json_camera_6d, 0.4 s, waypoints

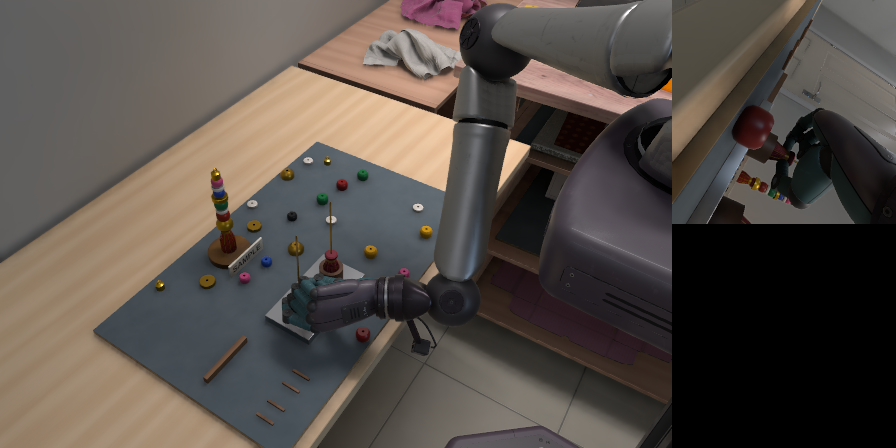R -62 97 895, -69 -34 64, -71 48 -51, 5, tips 18 33 107, 18 59 108, 6 45 64, -10 43 57, -22 41 51. Base. Camera 1512, -1 -73 -68
{"arm": {"position": [-0.062, 0.097, 0.895], "rotation": [0.134, 0.804, 0.579, -0.713, 0.484, -0.507], "gripper": 0.005, "thumb": [0.018, 0.033, 0.107], "index": [0.018, 0.059, 0.108], "middle": [0.006, 0.045, 0.064], "ring": [-0.010, 0.043, 0.057], "little": [-0.022, 0.041, 0.051]}, "base": [0.000, 0.000, 0.000]}

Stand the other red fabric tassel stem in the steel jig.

{"arm": {"position": [-0.062, 0.100, 0.897], "rotation": [0.136, 0.804, 0.579, -0.714, 0.484, -0.506], "gripper": 0.018, "thumb": [0.017, 0.022, 0.107], "index": [0.017, 0.072, 0.107], "middle": [0.006, 0.044, 0.069], "ring": [-0.010, 0.043, 0.060], "little": [-0.022, 0.040, 0.053]}, "base": [0.000, 0.000, 0.000]}
